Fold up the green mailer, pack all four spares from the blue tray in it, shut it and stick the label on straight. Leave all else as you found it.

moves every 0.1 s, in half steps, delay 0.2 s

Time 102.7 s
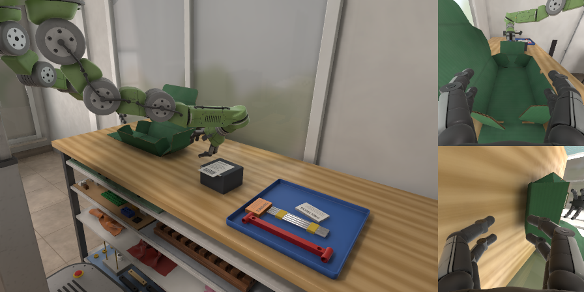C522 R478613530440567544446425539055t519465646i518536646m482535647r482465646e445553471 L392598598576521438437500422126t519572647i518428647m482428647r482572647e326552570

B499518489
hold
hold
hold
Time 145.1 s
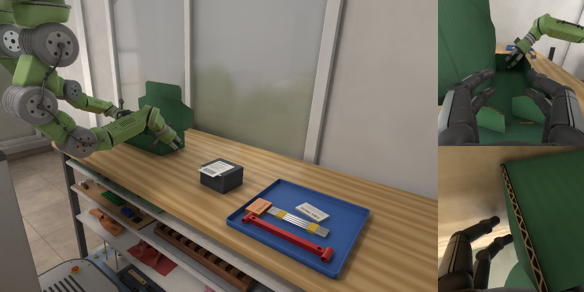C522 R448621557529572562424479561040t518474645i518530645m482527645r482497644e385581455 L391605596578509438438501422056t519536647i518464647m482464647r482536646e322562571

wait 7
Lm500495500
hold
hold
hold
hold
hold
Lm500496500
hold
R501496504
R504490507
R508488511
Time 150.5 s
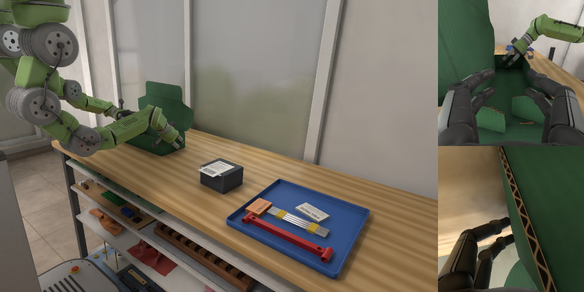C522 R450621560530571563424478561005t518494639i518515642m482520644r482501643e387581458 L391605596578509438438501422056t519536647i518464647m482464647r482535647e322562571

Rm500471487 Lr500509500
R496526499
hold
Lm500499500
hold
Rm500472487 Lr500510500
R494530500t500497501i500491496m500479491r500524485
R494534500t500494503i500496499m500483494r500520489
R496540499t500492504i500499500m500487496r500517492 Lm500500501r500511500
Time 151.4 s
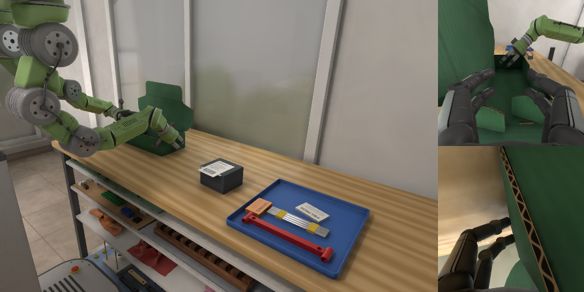C522 R450622560531571564424478561005t518494639i518515642m482520644r482501643e387581457 L390605596578509438438501422056t519536647i518464647m482463647r482535647e322562571

R496544499t500493503i500502501m500490497r500514493
R494542500t500495502i500503501m500491497r500513494 Lm500501500
R494542500t500495502i500504501m500492498r500512495
Rt500494502i500504501m500493498r500511496
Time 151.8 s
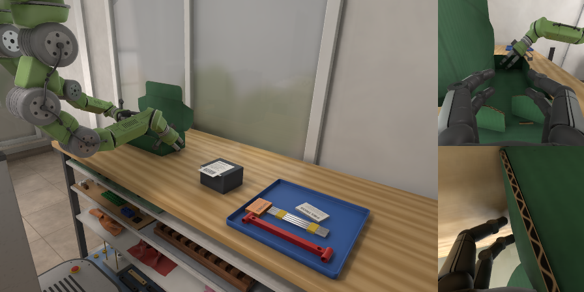C522 R450623560531571564424478561013t518487642i518516643m482521644r482501643e387581457 L390605595578509438438501422056t519536647i518464647m482463647r482535647e322562571

Rr500510497 Lr500511500
R503504503500500500500r500510496 L501504504500500500500m500502500
hold
Rt501495503i500501500m500493498 L500504500
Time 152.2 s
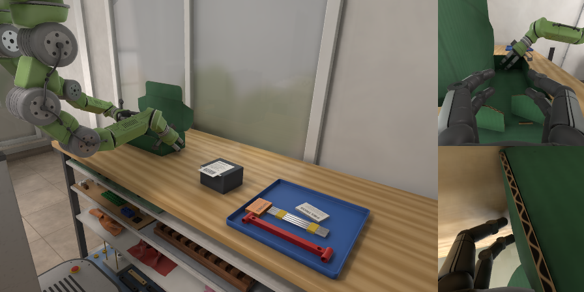C522 R450624560531571563424479562017t518488641i518520644m482522644r482501644e387581458 L390605595578509438438501422056t519536647i518464647m482463647r482536647e322562571

Rm500492498 Lr500505500
R497506497 Lr500503501
Lm500497500r500502501
Ri500501500m500492498 Lr500501500
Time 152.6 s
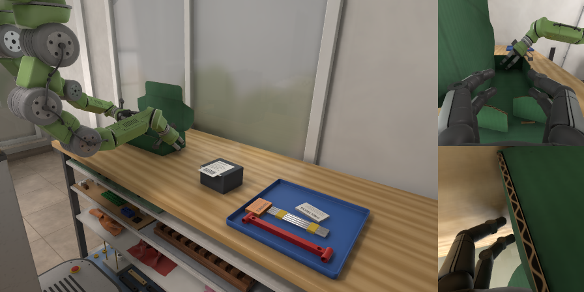C522 R451623561532571563424479562020t518485642i518521644m482523645r482501644e387581458 L391605597578509438438501421056t519536647i518464647m482466647r482542647e322562571

Rt500495502 Lr500501500
Rm500493498r500509495 Lm500497500r500500499
R496518496499498501500 L497510492499502501500r500499500
R494532494496496504500 L496518487r500499500
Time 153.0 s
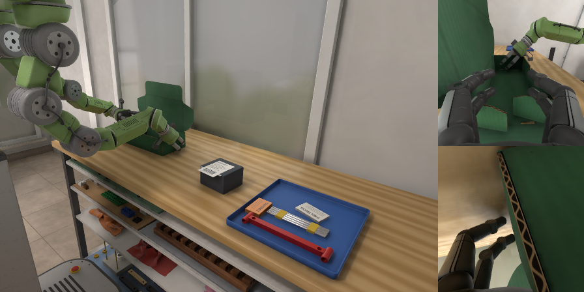C522 R451623561532571563424479562021t518485643i518522644m482523645r482501644e387581458 L391605596578509438438501421056t519536647i518464647m482465647r482540647e322562570

R492538494 L496518487r500499500
R492542494 L496518490
R493544496i500501500 Lr500501500
Rr500509496
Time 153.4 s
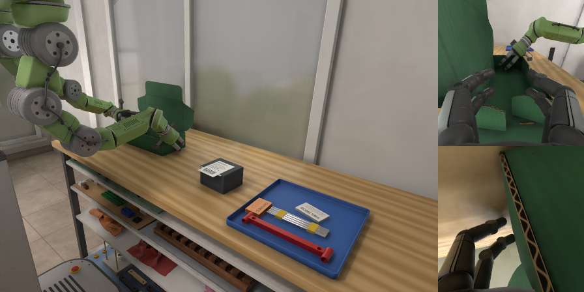C522 R451623560531571563424479561021t517486642i518522644m482523645r482501644e388581458 L390605595578509438438501422056t519536647i518464647m482462647r482536647e322562571

Lm500502500
Lm500503500r500503500
hold
Lm500504499
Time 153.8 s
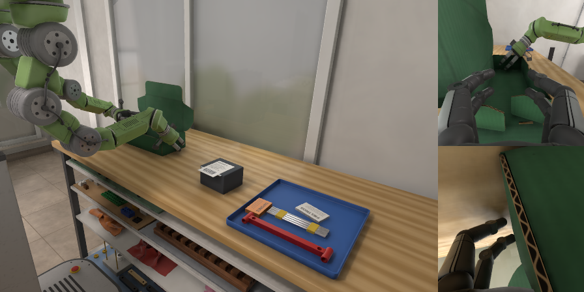C522 R451624560531571563424479561021t517486641i518523644m482523645r482502644e388581458 L390605595578509438438501422056t519536647i518464647m482461647r482535647e322562571

hold
Lm500504500
Lm500504500r500504500
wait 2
Lm500505500r500504501
hold
Lr500504501
hold
Lr500504500
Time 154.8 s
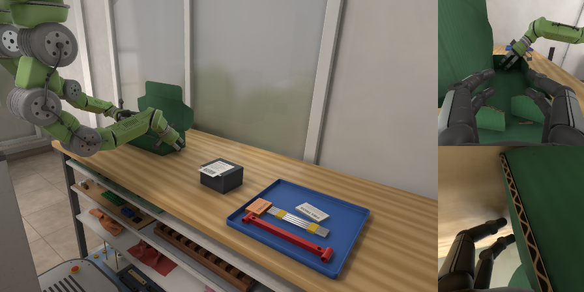C522 R451624560531571563424479561021t517486641i518523644m482523645r482502644e388581458 L390605595578509438438501422056t519536647i518464647m482464646r482536647e322562571

Lm500504501
hold
hold
hold
hold
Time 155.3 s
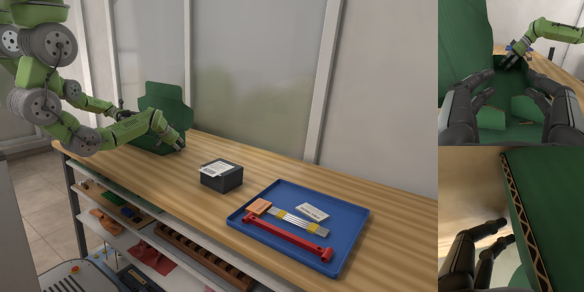C522 R451624560531571563424479561021t517486641i518523644m482523645r482502644e388581458 L390605595578509438438501422056t519536647i518464647m482464647r482536647e322562571

Lm500504499
hold
hold
hold
hold
hold
Lm500502500r500505500
hold
hold
hold
hold
Lm500502500
hold
hold
hold
hold
hold
Lm500501500
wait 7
Lr500505499
hold
hold
hold
Lr500505501
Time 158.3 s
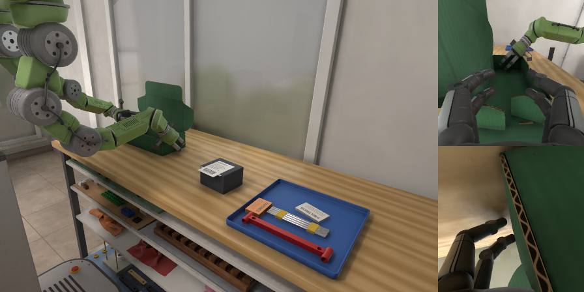C522 R451624560531571563424479561021t517486641i518523644m482523645r482502644e388581458 L390605595578509438438501422056t519536647i518464647m482464647r482535646e322562571

Lr500506501
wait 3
Lm500502500r500505501
hold
hold
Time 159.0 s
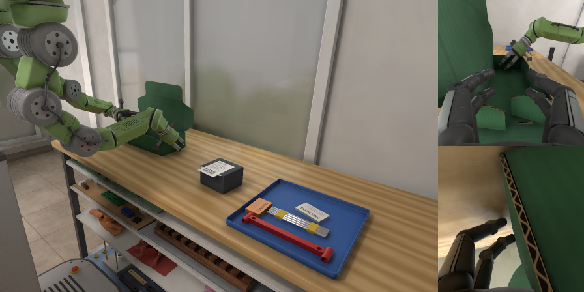C522 R451624560531571563424479561021t517486641i518523644m482523645r482502644e388581458 L390605595578509438438501422056t519536647i518464647m482464647r482536646e322562571

hold
hold
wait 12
R496520501503494508500
R499500507508492514500
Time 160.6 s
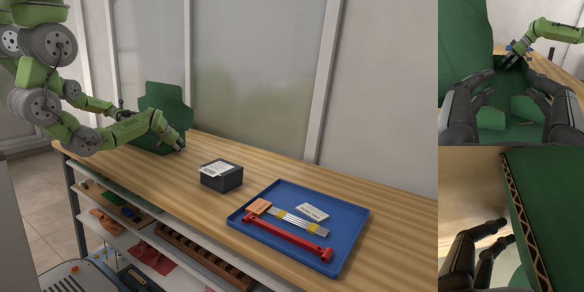C522 R451624560531571563424479561021t517486641i518523644m482523645r482502644e388581458 L390605595578509438438501422056t519536647i518464647m482464647r482536647e322562571

R499490507514494517500r500509495 Lr500504500
R499486507518496518500
R499488501520498517500
R499490496520498517500 Lm500499500r500502500
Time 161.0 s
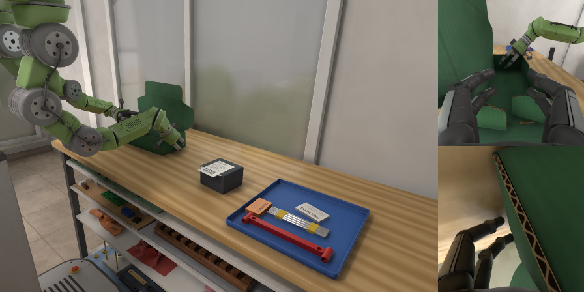C522 R450622562523569569425467558027t518481644i518523644m482522645r482497646e388581458 L390605596578509438438501422056t519536647i518464647m482467647r482538647e322562571

R499492493521498516500r500514493 Lm500498500r500501500
R500494492521498516500 Lm500497500
R500496492518498516500 Lr500501500
R497496492518498516500 Lm500497500r500501500
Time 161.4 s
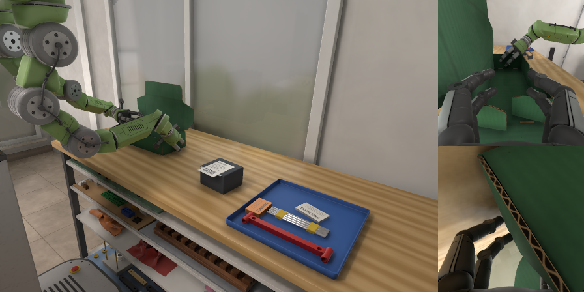C522 R449621561517563576430454554027t518480645i518524644m482522645r482496647e388581457 L390605596578509438438500422056t519536647i518464647m482467647r482538647e322562571

R497496492521500516500 Lm500497500r500501500
R497496492520500514500t500502499 Lm500497500
R499496496514498509500 Lm500496500r500500501
Rr500514493 Lr500500501
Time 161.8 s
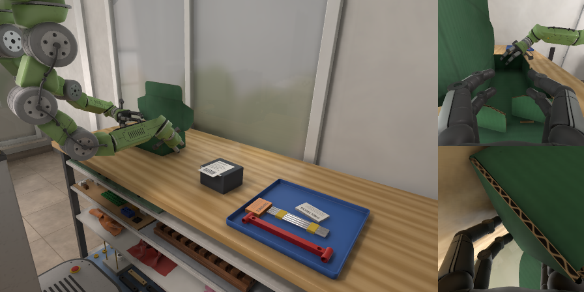C522 R449620560512556582436441549031t518477645i518524644m482524646r482496647e387582455 L391605596578509438438501422056t519536647i518464647m482465646r482537646e322562571

R500496500t500505499
hold
Rt500508498i500495500m500487496r500518491 Lr500500499
Rt500516494i500483495m500475490r500528482 Lm500497500
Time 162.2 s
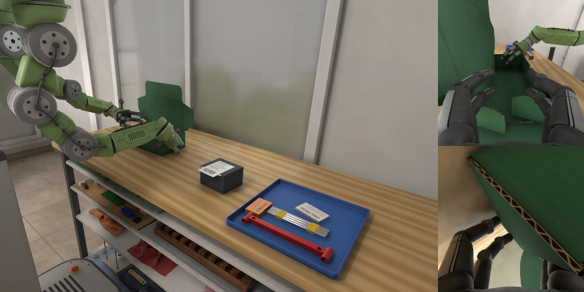C522 R449619560511554584437438548032t518476645i518525644m482525646r482496647e387583454 L390605596578509438438501422056t519536647i518464647m482464646r482537647e322562571

R500500500t500523490i500474490m500466484r500536474 Lr500499499
Ri500479492m500466483r500536473
Ri500492498m500466483r500537472
Ri500501503 Lm500497500r500500501
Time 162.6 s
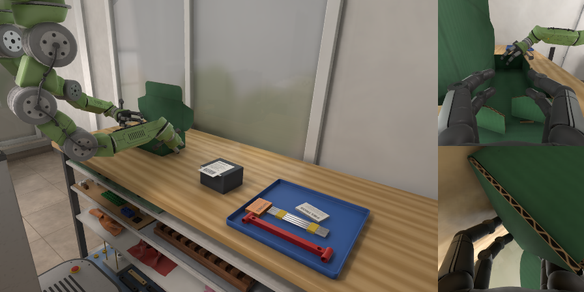C522 R449620560512555583437439549015t518479645i518510639m482523646r482497647e387583454 L390605596578509438438501422056t519536647i518464647m482464646r482536646e322562571

R497500500510496504500m500466482r500537471
Rt501520491i500498500
R497502500i500494498m500467483
R497506500
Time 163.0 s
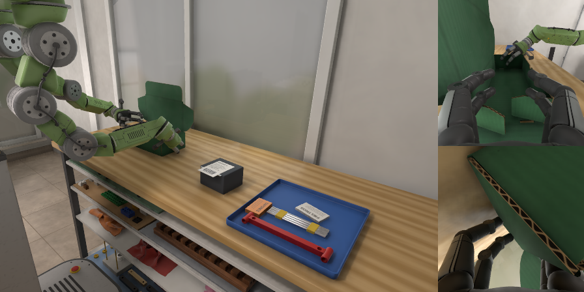C522 R449620560512555583437440549017t518480644i518513642m482523646r482497647e387583454 L390605596578509438438501422056t519536647i518464647m482464646r482536647e322562571

R497512500 Lm500497501
R497518500
R497524500i500495499
R497530500
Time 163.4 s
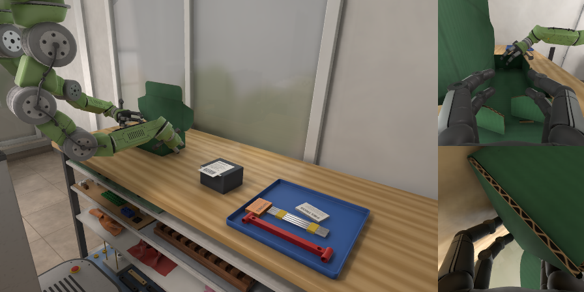C522 R449620560513555583437440550016t518480644i518512641m482523646r482498646e387583454 L390605596578509438438501422056t519536647i518464647m482463647r482536647e322562571

R497536500
R497536500t501518493i500486494m500467484r500534474 Lm500500499
Lm500501499r500503500
Lm500502499
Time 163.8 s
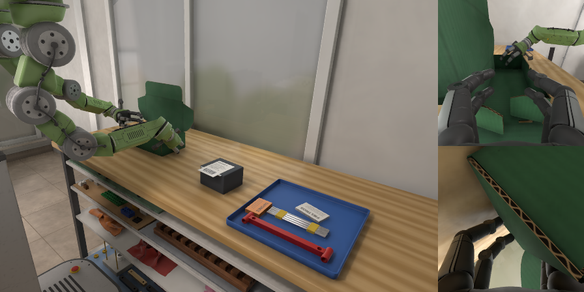C522 R449620560513555582438440550017t518481644i518514641m482524646r482499646e387583455 L390605595578509438438501422056t519536647i518464647m482461647r482534647e322562571

Lm500503500r500504500
R497538500t500515494i500494499m500470487r500531478 Lm500503500r500505500
R497542500t500511496i500499501m500475490r500526482 Lm500503500
R497548500t501508497i500503503m500480492r500523486 Lm500503500
R497554500t501506498i500504503m500483494r500520488 Lm500504500r500506501
R497560500t501504499i500503502m500485495r500517490
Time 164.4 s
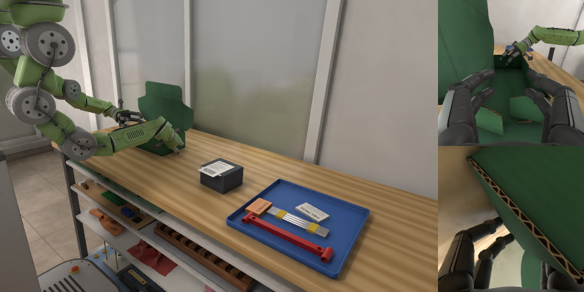C522 R449620560514555582438440551015t518481644i518511640m482525646r482499646e387583455 L390605595578509438438501422056t519536647i518464647m482462646r482534646e322562571

Rt500503500i500500501m500486496r500515492 Lm500504500r500507501
R494558500t500502500i500497500m500487496r500514492 Lm500504500r500508501
Rt500501500i500496500r500513493 Lr500509500
Rt501500500m500488497r500512494 Lr500509500
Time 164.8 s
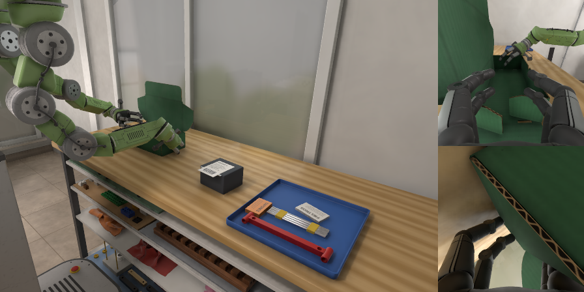C522 R450621560514555582438440550028t518482644i518526644m482526646r482500645e387583455 L389605595578509438438501422056t519536647i518464647m482463647r482533647e322562571

Ri500494500r500511494 Lm500503500r500510500
Ri500494500m500488497
Lr500510500
Lr500510500
Rt500500501m500488497r500510495 Lr500511500
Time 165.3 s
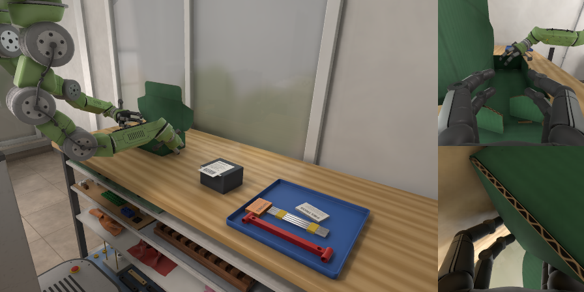C522 R450621560513554583438439550032t518481644i518529644m482527646r482500645e387583455 L390605595578509438438501422056t519536647i518464647m482464647r482534646e322562571

hold
Rt500499501i500494500m500490498r500509496 Lm500502500
R494560500t500498501i500497501m500492498r500507497
Rt500497501i500498501m500494499r500506498 Lr500511501
R494564500i500497501m500494499r500504498 Lm500501500
Ri500496501m500495499
R493564501t500498500r500503499 Lr500511500
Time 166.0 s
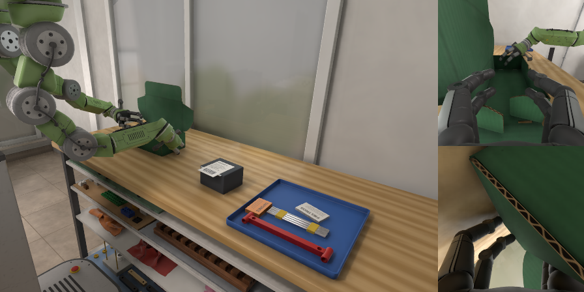C522 R450621560513554583438439550040t518478645i518534645m482528646r482500645e388583455 L390605595578509438438501422056t519536647i518464647m482465647r482535646e322562571

Ri500494500m500496499
hold
Rt500497501m500496499r500503499 Lm500501500
Lr500509500
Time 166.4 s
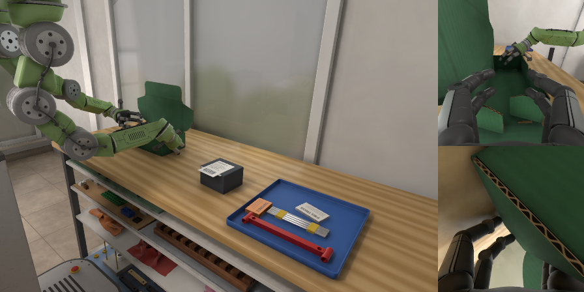C522 R450621560512555583438439549044t518478645i518538646m482529646r482500645e388583456 L390605595578509438438500422056t519536647i518464647m482465647r482537647e322562571

Rr500502499 Lr500508500
Rm500496499
Lm500499500r500507500
Ri500493500
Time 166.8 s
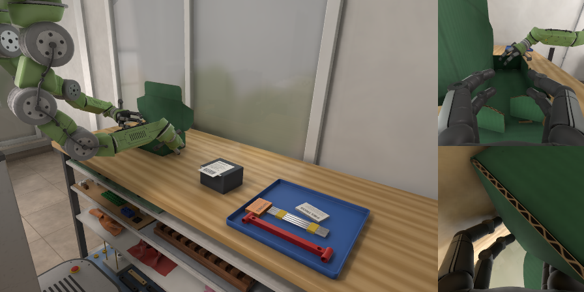C522 R450621560511555583438438549044t518478645i518538645m482529646r482500645e388583456 L390605595578509438438500422056t519536647i518464647m482465647r482538647e322562571

Lm500498500r500506500
hold
Lr500505500
R492560497t501498501i500490501m500493499r500505498
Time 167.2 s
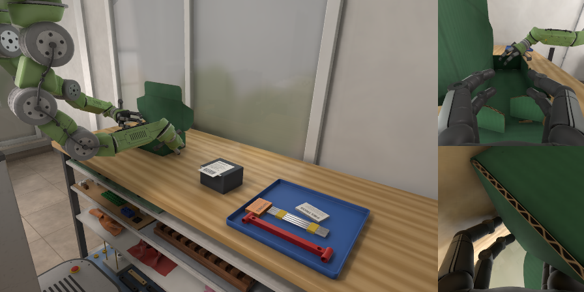C522 R450621560511555583438438549044t518479645i518538645m482529646r482500645e389583456 L390605595578509438438500422056t519536647i518464647m482465647r482538647e322562571

R492552497t501505499i500480498m500483496r500514493 Lm500498500
R492542497t501513496i500468493m500471490r500524485 Lm500497500r500504500
R492532497t500516494i500467491m500468488r500527481
R492522497 Lr500503500
R492520497513494496500i500486497 Lr500502500
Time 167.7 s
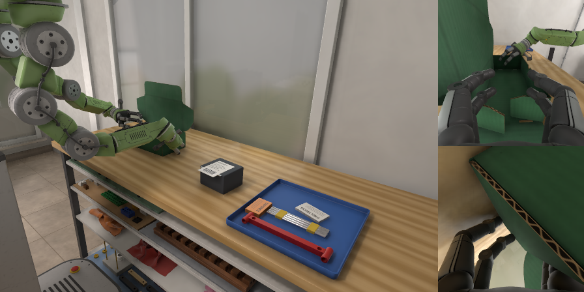C522 R450621560511555582439438550027t518480645i518523642m482527646r482500645e388583456 L390605595578509438438500422056t519536647i518464647m482466647r482539647e322562571

R494518497517494494500i500492499r500528480 Lm500495500r500501500
R494518497518494493500 Lm500494500r500499500
R494518497521492493500m500471487
R494522497 Lm500493500r500498500
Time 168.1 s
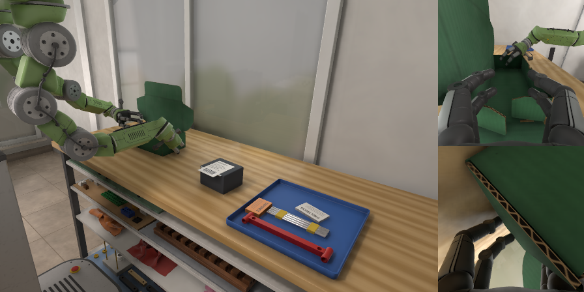C522 R450620560513554583438439550017t518479645i518512640m482525647r482499646e387583454 L390605596578509438438500421056t519536647i518464647m482467647r482540646e322562570

R493526496 Lr500498501
R493528496 Lm500493500r500497501
hold
Lr500496500
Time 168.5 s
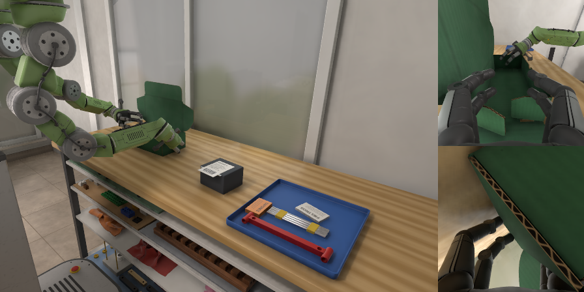C522 R450620560514553584434442548016t518480645i518513640m482523647r482498646e387583454 L390605596578509438438500421056t519536647i518464647m482465646r482539647e322562570

Lr500495500
Lm500494500
Lr500495499
R494530494t500512495i500495500m500476489r500528482 Lr500494499
R494536494t500509496i500500501m500480491r500524485 Lm500494500
R493542496t500507498i500502502m500484493r500521488 Lr500494500
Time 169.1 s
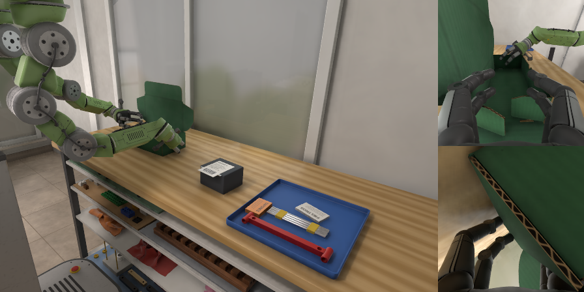C522 R450620560514553584434442548016t518480645i518512640m482523647r482498646e387583454 L390605596578509438438500422056t519536647i518464647m482464646r482538647e322562570

R494548494t500505498i500503502m500486494r500519489 Lm500494500
R493552496t500504499i500501502m500488495r500517491
R493558496t500503499i500499500m500489495r500516491 Lm500496500
R493564496i500498500m500490495r500515492
